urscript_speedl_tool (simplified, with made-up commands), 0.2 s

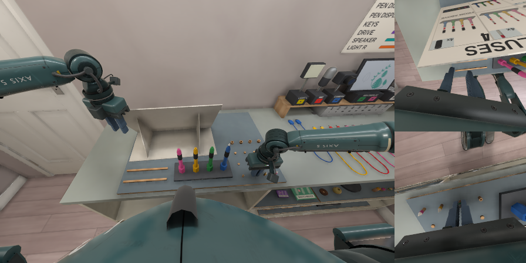R 244 519 263, 0 100 0, -100 0 -7, 7. L -271 323 333, -1 100 1, 96 1 -29, 28. Base. Head -4 46. Camera 556, 0 71 70, 100 0 0

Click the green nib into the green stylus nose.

right: speedl(in_tool([0.001, 0.000, -0.021, 0.00, 0.00, 0.00]), a=5)
right: rq_move(255)
left: speedl(in_tool([0.000, 0.000, 0.000, 0.00, 0.00, 0.00]), a=5)
left: rq_move(189)
set_base([0.000, 0.000, 0.00])
set_head([0.00, 0.00])
